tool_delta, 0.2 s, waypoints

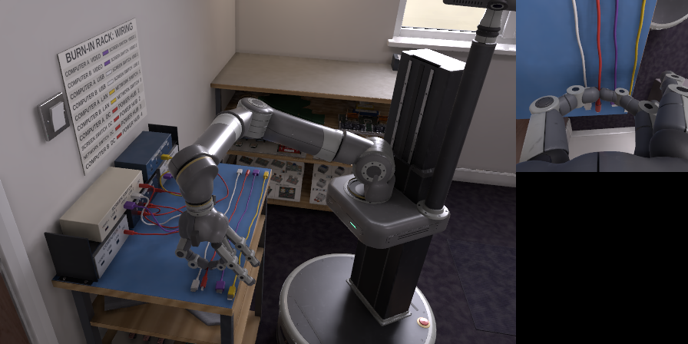R -95 728 735, 10 99 -2, 98 -10 -18, 0, tips 0 -16 157, 30 105 172, 0 5 160, -30 104 173. Base. Camera 756, 1 52 85, 100 -3 0

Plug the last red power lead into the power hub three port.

R461507501500500501501t500505497i500495502m500493496r500505497 B500500500
